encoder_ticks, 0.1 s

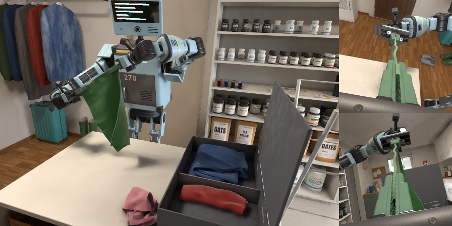R joints 63 34 -58 78 1 59 -107, 523 -82 1175, 1 88 47, 100 -1 1, 3. L joints 131 36 -118 79 -7 59 -74, 527 85 1282, -1 -87 -49, -100 2 0, 3. Torso joints 507. Base. Camera 1455 673 1467, -89 -28 -35, -31 95 4
2759,2436,1393,2933,2058,2721,827,3,3543,2457,708,2942,1969,2714,1210,3,507,0,0,2048

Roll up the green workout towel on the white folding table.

2825,2475,1346,2938,2031,2703,879,1,3484,2493,744,2965,2005,2663,1161,1,507,0,0,2048
